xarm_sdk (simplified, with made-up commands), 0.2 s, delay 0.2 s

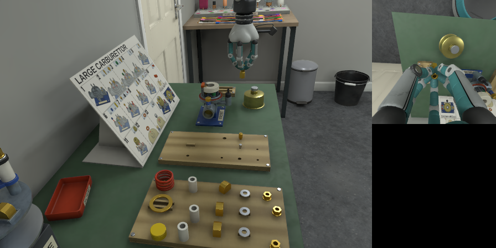R 605 -351 131, 0 1 -100, 55 84 1, 9, tips 0 -12 146, 13 -4 146, 9 11 146, -6 10 146, -10 -3 146. Base. Camera 298 615 492, 44 -74 -51, -88 -47 -7
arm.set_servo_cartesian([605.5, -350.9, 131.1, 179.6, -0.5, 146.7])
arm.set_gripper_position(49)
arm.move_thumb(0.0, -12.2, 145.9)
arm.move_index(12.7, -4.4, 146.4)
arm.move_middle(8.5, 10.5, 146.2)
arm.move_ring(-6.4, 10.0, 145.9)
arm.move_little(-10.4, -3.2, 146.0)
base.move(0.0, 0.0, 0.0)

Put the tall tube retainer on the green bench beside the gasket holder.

arm.set_servo_cartesian([590.1, -408.0, 73.3, 180.1, -0.2, 134.9])
arm.set_gripper_position(0)
arm.move_thumb(1.0, -1.0, 139.7)
arm.move_index(-5.3, 2.6, 134.4)
arm.move_middle(-0.8, -6.5, 133.9)
arm.move_ring(1.6, -5.0, 135.8)
arm.move_little(5.2, 4.4, 135.5)
base.move(0.1, -0.1, 0.0)
